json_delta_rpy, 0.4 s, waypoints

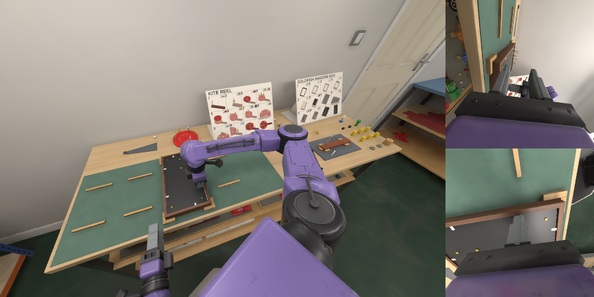R 434 -223 47, -1 0 -100, -91 41 1, 0. L 368 0 90, 90 -42 -8, 7 -3 100, 40. Base. Head -43 45. Camera 110 -55 624, 52 -48 -71, -68 -73 0

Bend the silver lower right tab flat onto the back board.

{"right": {"position": {"x": 1.6, "y": 3.2, "z": 1.8}, "rotation": {"roll": 0.1, "pitch": -0.1, "yaw": 0.0}}, "left": {"position": {"x": -0.1, "y": -0.2, "z": 0.1}}, "head": {"pan": 0.1, "tilt": 0.0}}
